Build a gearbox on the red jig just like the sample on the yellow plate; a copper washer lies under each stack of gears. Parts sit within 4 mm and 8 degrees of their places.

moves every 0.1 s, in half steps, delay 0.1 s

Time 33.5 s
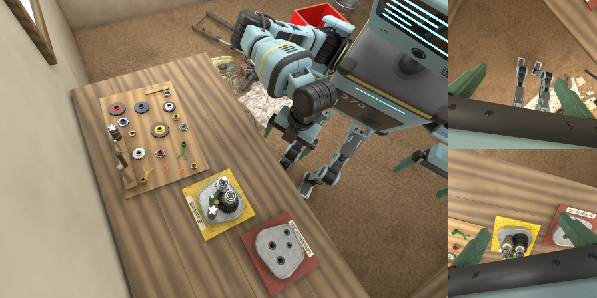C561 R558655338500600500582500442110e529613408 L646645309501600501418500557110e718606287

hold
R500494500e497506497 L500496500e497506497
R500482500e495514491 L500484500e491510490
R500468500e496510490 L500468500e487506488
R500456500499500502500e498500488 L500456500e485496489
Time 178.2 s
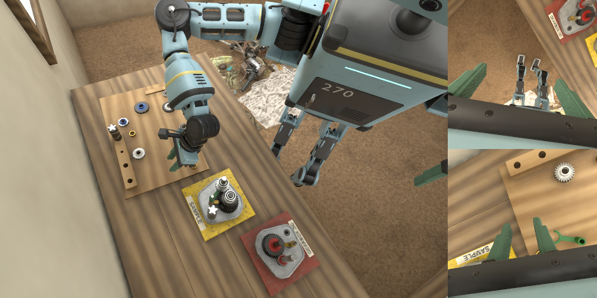C561 R467689339452587488475500597035e475610413 L629616291500600501406500534110e699594287

R421514571500506500500
R421512571500506500500
R423514572500508500500
R425514573500508500500
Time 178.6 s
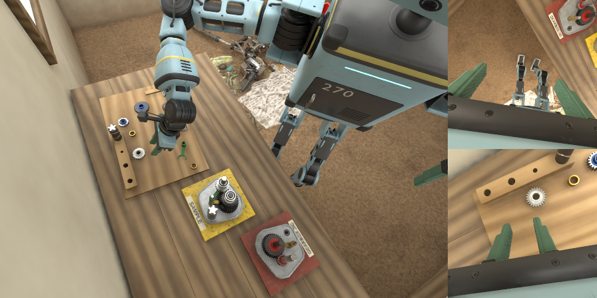C561 R450692355451587490481500598035e478611430 L630616291500600501406500534110e699594287

R425514573500506500500
R424516575499506502500
R426516576499506502500
R429516575500504500500e515504537
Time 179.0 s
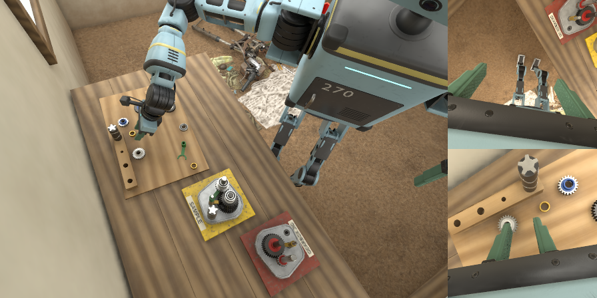C561 R433695372450587493485500599035e481611440 L630616291500600501406500534110e699594287

R429520575500504500500e512506529 Le498504499
R433522570e508504516
R441524560e503500508
R455530551e499500497
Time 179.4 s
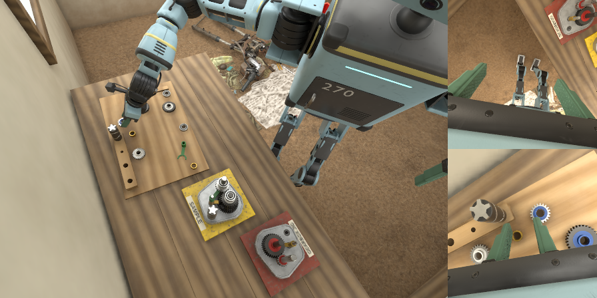C561 R419700387451587493487500599035e483612444 L629616291500600501406500534110e698594287

R473524530e495498491
R487518512
R496512505
hold
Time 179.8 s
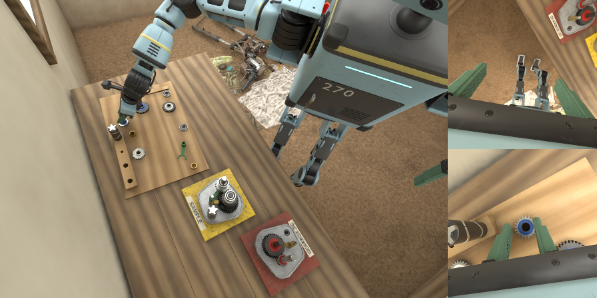C561 R415705391451587493487500599035e482612443 L629616291500600501406500534110e698594287

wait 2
R499506502
R497514501
R497524501
R500528500
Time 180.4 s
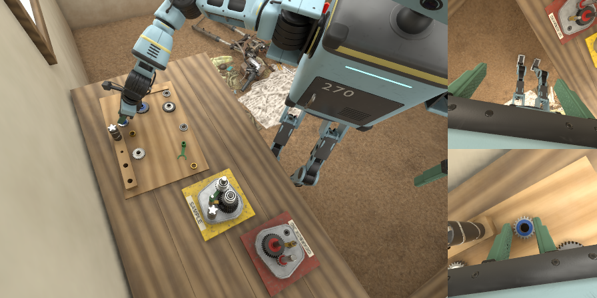C561 R415706391450587493487500599035e482612441 L630616291500600501406500534110e698594287

R500522500
R502512501
R502506501
hold
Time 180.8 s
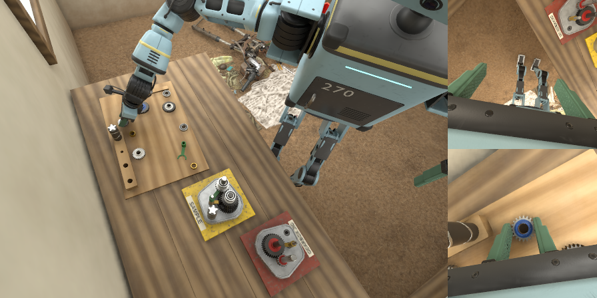C561 R415711392450587493487500599035e480612438 L629616291500600501406500534110e698594287

hold
R500500500500500500465
hold
hold
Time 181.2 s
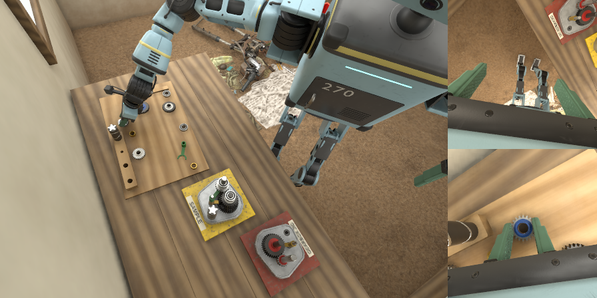C561 R415711392450587493487500599024e480612438 L630616291500600501406500534110e698594287

hold
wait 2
R498484499
R499462497
R503438493
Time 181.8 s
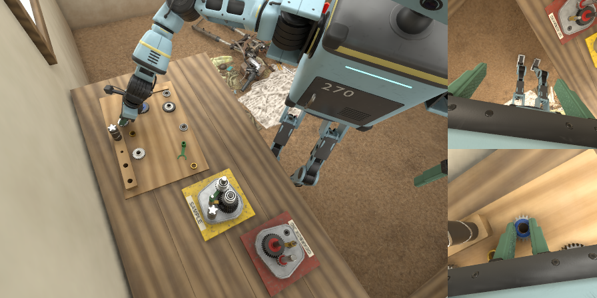C561 R414710392450587494487500599022e481612439 L629616291500600501406500534110e698594287

R503422486
R507412473500498500500
R513410458500496500500
R519416443500496500500
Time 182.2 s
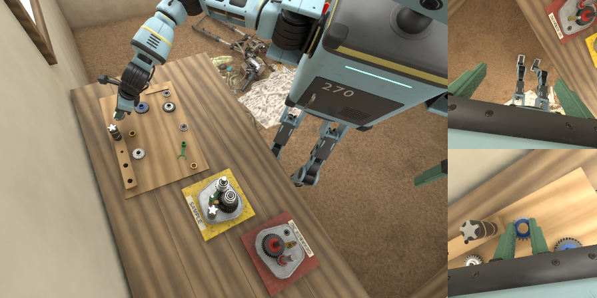C561 R416691387450587493486500599022e484610447 L630616291500600501406500534110e698594287

R524428430500496500500
R530444417500496500500
R533456410500496500500
R536466407500496500500
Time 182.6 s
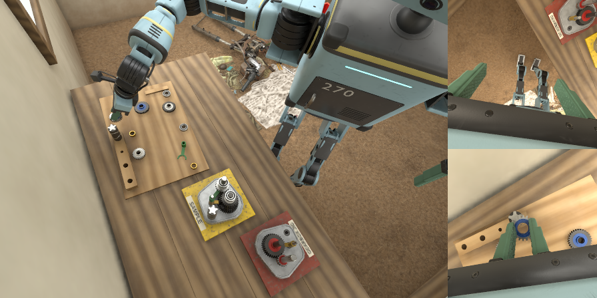C561 R421677373451587491483500599022e482610444 L630616291501600501406500534110e698594287

R539474404500494500500
R541482404500494500500
R544488403500494500500
R546492404500494500500
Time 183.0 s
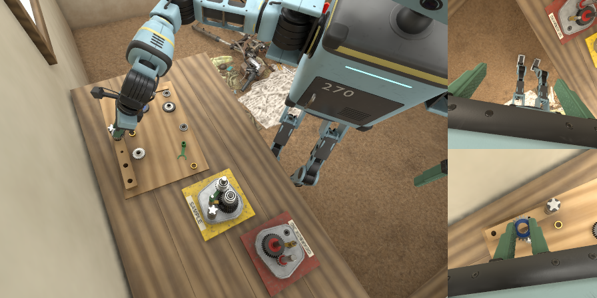C561 R429671352451587489479500598022e478609430 L629616291501600501406500534110e698594287

R549494407500494500500
R552494409500494500500
R557496409500494500500e498494421
R560496412500494500500e501492423
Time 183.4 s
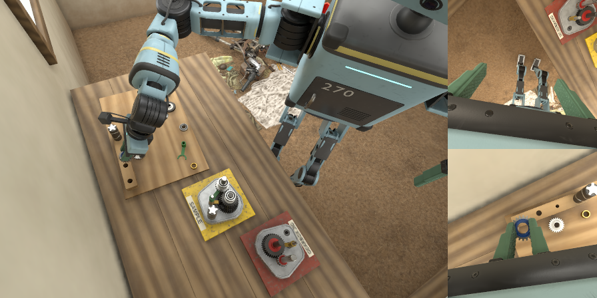C561 R442670329452587487474500597022e475609409 L629616291501600501406500534110e698594287

R563494414500494500500e506494422
R566496419500494500500e509498424
R569494420498494499500e513498425
R576496425500494500500e517500427
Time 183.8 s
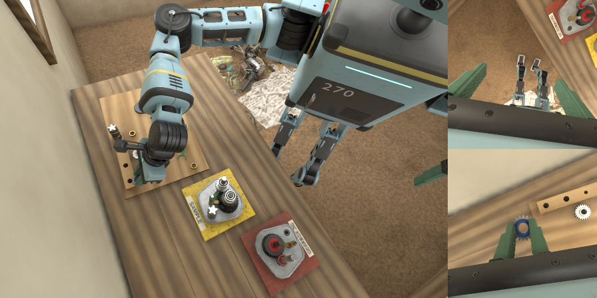C561 R456669310452587485470500595022e477608391 L629616291501600501406500534110e698594287

R579494429500494500500e521498427
R581496434500494500500e525498428
R582496436500494500500e528498431
R587496440500492500500
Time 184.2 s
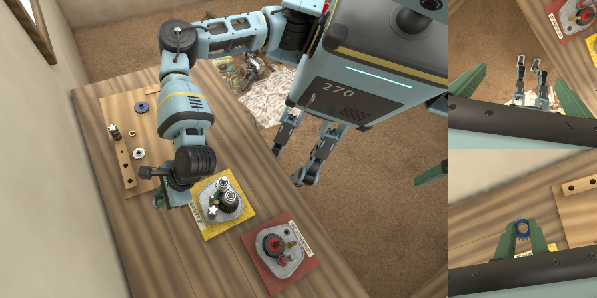C561 R473668294453587483465500594022e483608375 L629616291501600501406500534110e698594287

R590494444
R595494448500494500500
R595494452500494500500
R595496459500494500500e543496442
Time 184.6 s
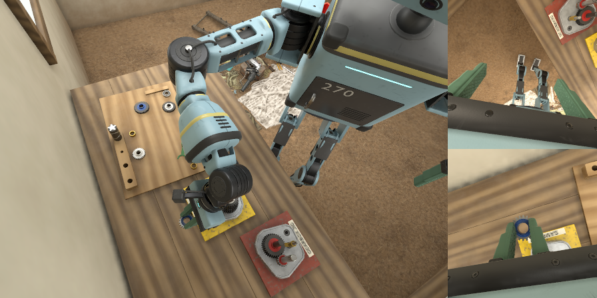C561 R491667283454587481462500592022e489608364 L629616291501600501406500534110e698594287

R598496460498494499500e548494442
R601496464498494499500
R600498467500496500500
R601496470500496500500
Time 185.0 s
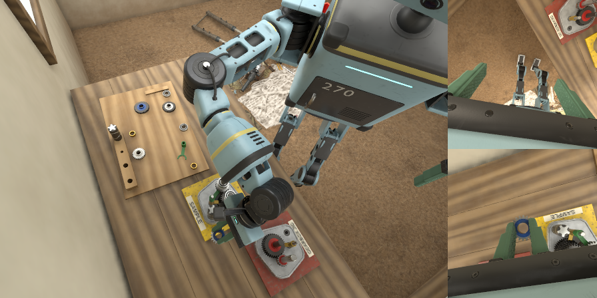C561 R513666274455587479458500591022e499608352 L629616291501600501406500534110e698594287

R603496471500496500500
R602500473500496500500
R603502475500496500500
R602502477
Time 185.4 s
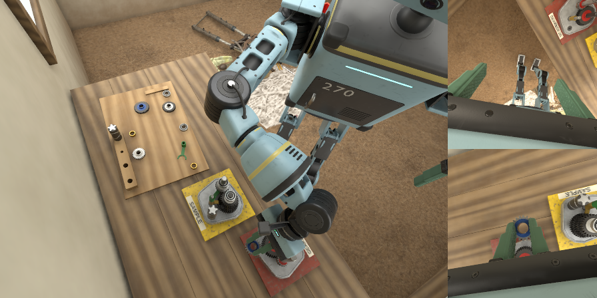C561 R538666267456587478455500589022e517609338 L630616291501600501406500534110e698594287

R599504480
R584510485e566502471
R567516489
R542518493
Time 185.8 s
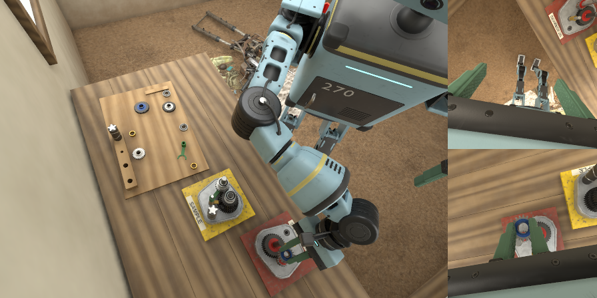C561 R556667263456587477454500589022e529610332 L630616291500600501406500534110e698594287

R521514496
R507510499500498500500
hold
hold
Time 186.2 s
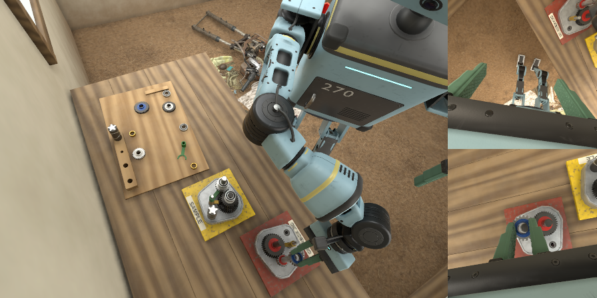C561 R563670262456587477454500589022e535612330 L629616291500600501406500534110e698594287

hold
R500504500
R498508499
R498514499
R500516500
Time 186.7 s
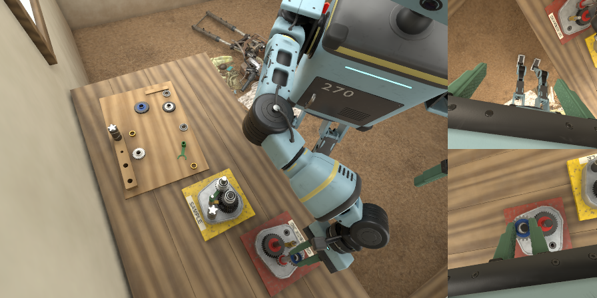C561 R562672262456587477454500589022e535613330 L630616291500600501406500534110e698594287

R502514501
R500508500
hold
hold
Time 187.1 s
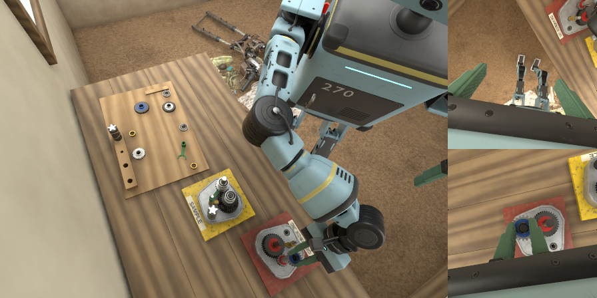C561 R562674262456587477454500589022e535614330 L630616291500600501406500534110e698594287

hold
R500508500
R500520500
R502536501
R500550500
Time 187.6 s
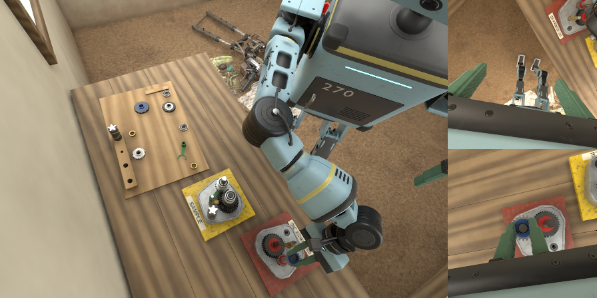C561 R562676262456587477454500589022e535615330 L630616291500600501406500534110e698594287

R500558500
R500556500
R500548500
R502538501
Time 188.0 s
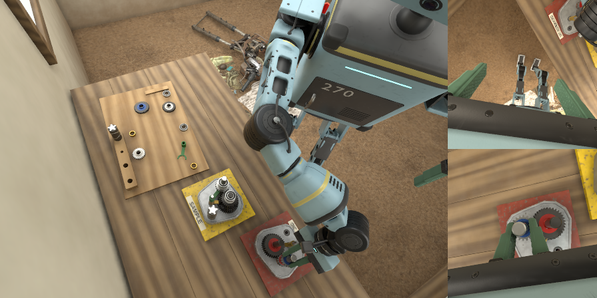C561 R562690262456587477454500589022e538623331 L629616291500600501406500534110e698594287

R502526501
R500516500
R498508499
hold
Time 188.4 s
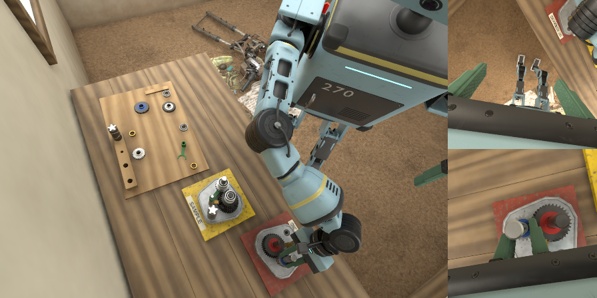C561 R562695262456587477454500589022e539625331 L630616291500600501406500534110e698594287

R500500500
hold
R500500500500500500510
hold
R500496500
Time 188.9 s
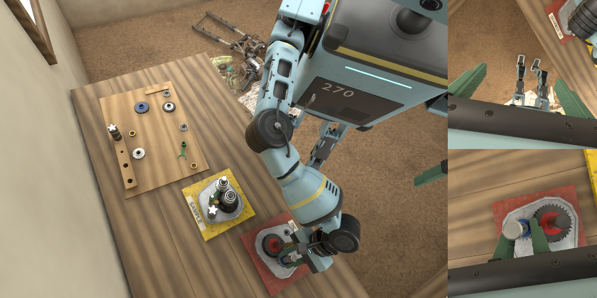C561 R562695262456587477454500589031e539626331 L629616291500600501406500534110e698594287

R500482500
R500464500
R500438500
R499416502
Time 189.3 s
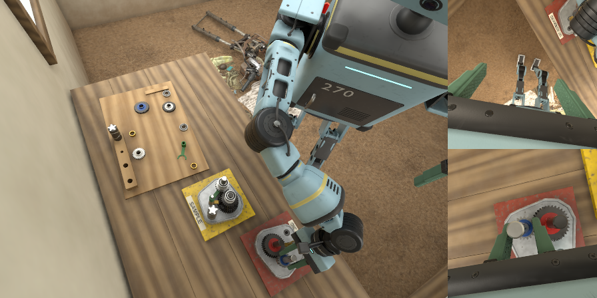C561 R562691262456587477454500589032e538623331 L630616291500600501406500534110e698594287

R496414505
R487426512
R463450532500502500500
R439468553500504500500
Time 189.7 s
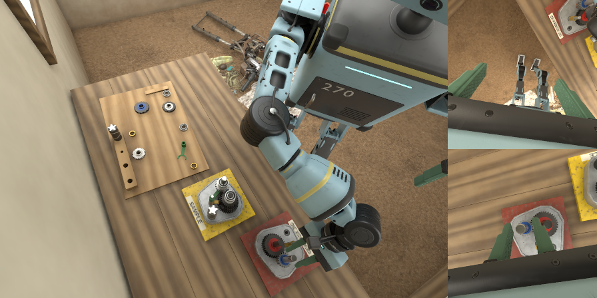C561 R561673263456587477453500588032e533614331 L630616291500600501406500534110e698594287

R423484568500506500500e412480542
R419492573500506500500
R418500574502508501500
R420506575502508501500
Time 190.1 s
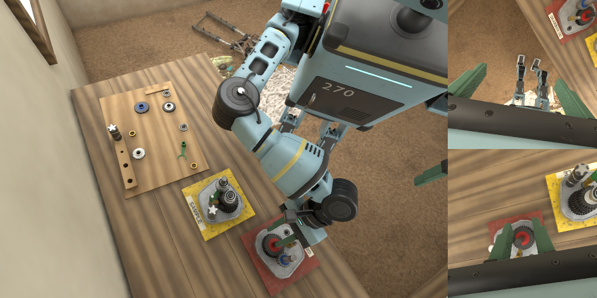C561 R543668279455586478457501590032e509610343 L629616291500600501406500534110e698594287

R420506575502508501500
R417506576503510499500
R419510577501510498500
R421510578500510500509e440496577
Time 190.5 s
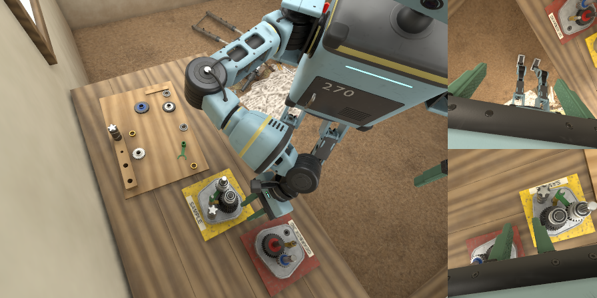C561 R526669296454587481463501593032e493610359 L629616291500600501406500534110e698594287

R423512579502510501500e445494581
R423510577502512501500
R423512579500512500500
R424514579500510500500
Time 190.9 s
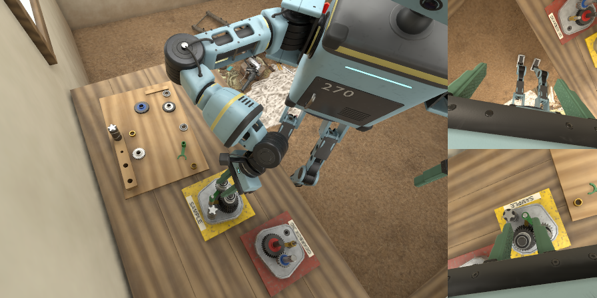C561 R508672313452587485471500596039e481610379 L630615291500600501406500534110e698594287

R424514579502510501500
R426516580502512501500
R428518581500512500500e484500602
R427518583500510500500e491498607
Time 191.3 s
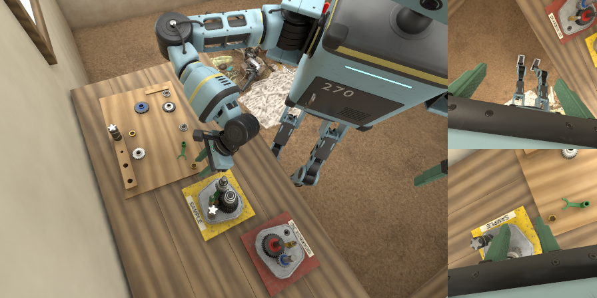C561 R494675329451587489478500597041e477611396 L629616291500600501406500534110e698594287

R427518583500510500500e498498605
R429520583500512500500
R432520582500512500500
R432522582500510500500
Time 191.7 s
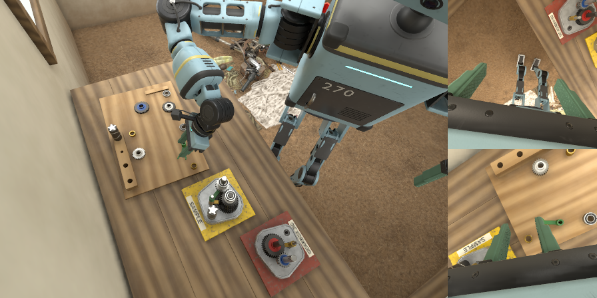C561 R478679347451587493486500599041e476611419 L629616291500600501406500534110e698594287

R433522585500510500500
R433522585500510500500
R435524586500508500500e527498578
R435526586502508501500e530498569
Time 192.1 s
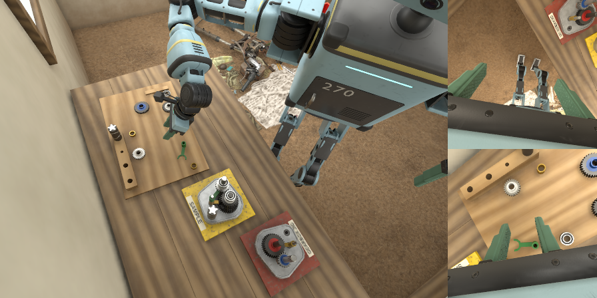C561 R463684366451587497494500600041e481610439 L629616291500600501406500534110e698594287

R436526584499510502500e531496562
R437526586500508500500e530494553
R437528585500506500500e528496544
R439532585500508500500
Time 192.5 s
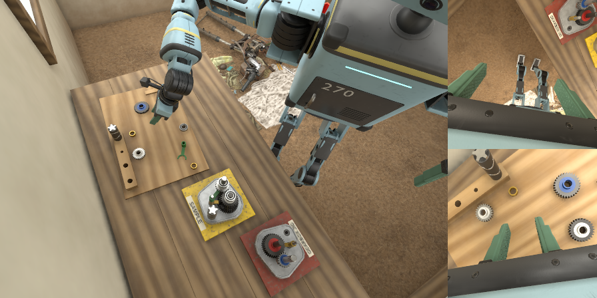C561 R449690385450587500500500600041e487609453 L630616291500600501406500534110e698594287

R439534585
R442534578499504502500
R452538569
R463536554
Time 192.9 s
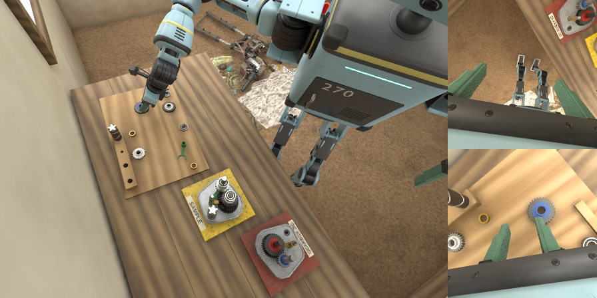C561 R434699406450587502505500600041e492607460 L630615291500600501406500534110e698594287

R477528534
R489522515
R496512505
hold
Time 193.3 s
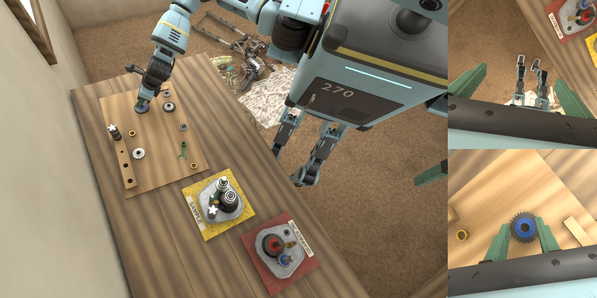C561 R430704412450587502505500600041e491607459 L629616291500600501406500534110e698594287

hold
R501506498
R501514498e497510497
R498522499
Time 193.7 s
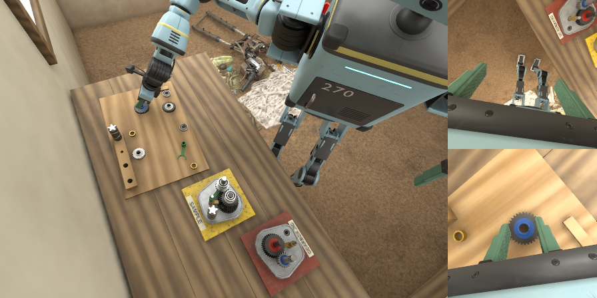C561 R430706412450586502505500600041e491608459 L630616291500600501406500534110e698594287

R498526499
R500522500
R501512498
hold
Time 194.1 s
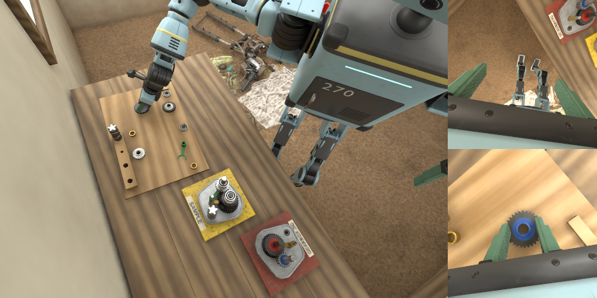C561 R429710412450586502504500600041e489609456 L629616291501600501406500534110e698594287

hold
R500500500500500500460
hold
hold
hold
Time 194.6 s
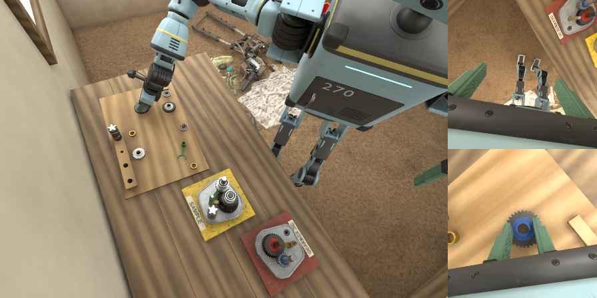C561 R429711412450586502505500600026e489610456 L630616291500600501406500534110e698594287

hold
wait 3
R500488496
R501474487
R501464460
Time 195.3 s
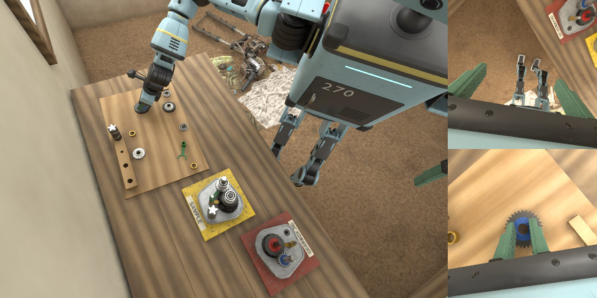C561 R429710411450586502504500600022e489609456 L629616291500600501406500534110e698594287

R503462428500498500500
R504466406500496500500
R505472398500494500500
R508476395500494500500
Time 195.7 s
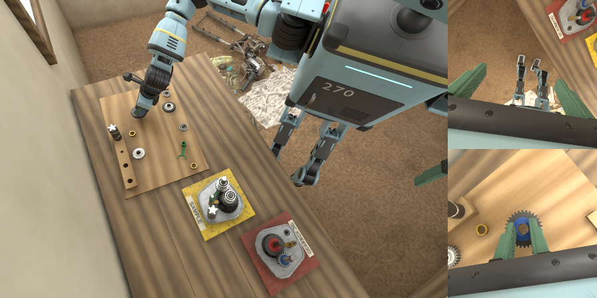C561 R430702398450587501503500600022e486609452 L630616291500600501406500534110e698594287

R510478396500494500500
R510480396500492500500
R512482397500492500500
R516482396500492500500
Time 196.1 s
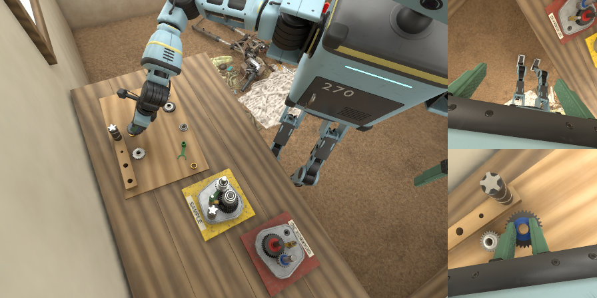C561 R432697372450587499497500600022e479611434 L629616291501600501406500534110e698594287

R519482395499492502500
R523484397499492502500
R526484398500490500500e489498420
R531482398500490500500e493494417
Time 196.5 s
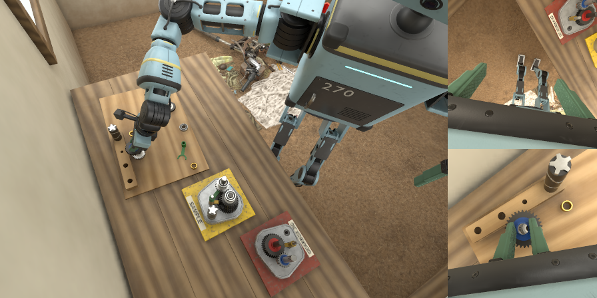C561 R436694352450586496492500600022e476612421 L629616291501600501406500534110e698594287

R535480400500490500500e498496421
R541484404500490500500e502500425
R547482407499490502500e507498425
R554482410500490500500e509496424
